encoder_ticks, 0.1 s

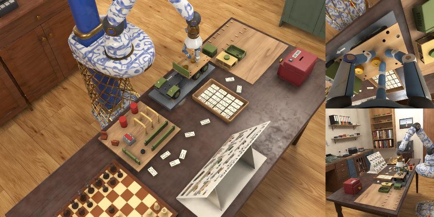R joints -33 27 4 119 -4 33 12, 382 238 110, 1 0 -100, 88 47 1, 28, tips 0 -20 146, 20 11 147, -16 18 146. Torso joints 529. Base. Camera 1155 -805 1398, -42 42 -80, 76 65 -6
1671,2360,2094,3404,2005,2421,2183,28,0,-20,146,20,11,147,-16,18,146,529,0,0,2048

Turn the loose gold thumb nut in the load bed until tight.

1695,2349,2093,3427,2006,2413,2161,29,0,-22,146,20,11,147,-19,12,147,529,0,0,2048
